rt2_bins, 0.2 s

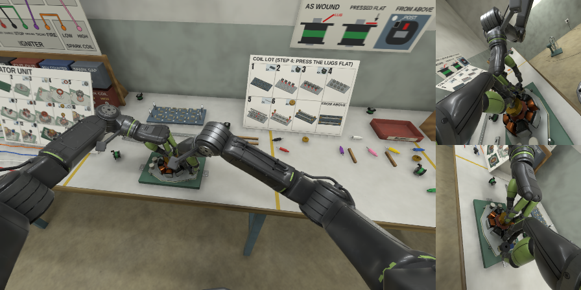R 504 45 866, 0 1 -100, 82 58 1, 22, tips 14 24 124, 24 61 125, 6 62 126, -10 43 56, -22 42 51. L 541 105 882, -10 -42 -90, 20 88 -43, 0, tips 16 -47 122, 24 -51 126, 6 -48 124, -10 -43 56, -22 -42 51. Base. Head -6 46. Camera 103 -7 1375, 69 -7 -72, -10 -100 0

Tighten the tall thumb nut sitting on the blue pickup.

0 127 128 128 128 128 195 161 129 124 128 128 135 128 128 135 127 128 127 131 128 126 130 128 128 128 128 128 128 255 128 128 128 128 128 128 128 128 128 128 128 128 128 128 128 128 128 128 128 128
